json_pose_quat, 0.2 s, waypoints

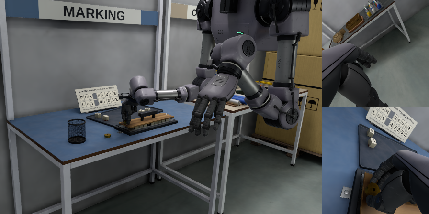R 372 -363 54, 0 0 -100, 1 -100 0, 20, tips 14 29 124, 22 65 125, 5 63 125, -12 43 55, -28 40 51. L 380 330 260, 1 0 -100, -91 -42 -1, 96, tips 15 12 123, 26 -105 124, 5 -106 125, -16 -106 122, -40 -102 103. Base. Camera 812 952 501, -41 -87 -26, -91 41 5
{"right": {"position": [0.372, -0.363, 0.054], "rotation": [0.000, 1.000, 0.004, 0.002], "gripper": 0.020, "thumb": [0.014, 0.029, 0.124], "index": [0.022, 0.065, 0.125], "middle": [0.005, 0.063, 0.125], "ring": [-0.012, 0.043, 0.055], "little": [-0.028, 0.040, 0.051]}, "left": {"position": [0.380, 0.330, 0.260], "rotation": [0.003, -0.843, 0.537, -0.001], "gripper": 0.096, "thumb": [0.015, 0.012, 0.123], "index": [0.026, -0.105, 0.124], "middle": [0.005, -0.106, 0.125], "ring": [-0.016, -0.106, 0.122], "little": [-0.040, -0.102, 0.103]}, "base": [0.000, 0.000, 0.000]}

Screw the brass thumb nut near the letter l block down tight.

{"right": {"position": [0.374, -0.362, 0.054], "rotation": [0.002, 0.980, -0.200, -0.002], "gripper": 0.006, "thumb": [0.015, 0.032, 0.124], "index": [0.022, 0.064, 0.125], "middle": [0.005, 0.062, 0.125], "ring": [-0.012, 0.042, 0.056], "little": [-0.027, 0.040, 0.051]}, "left": {"rotation": [0.000, -0.840, 0.543, 0.002]}, "base": [0.000, 0.000, -0.001]}
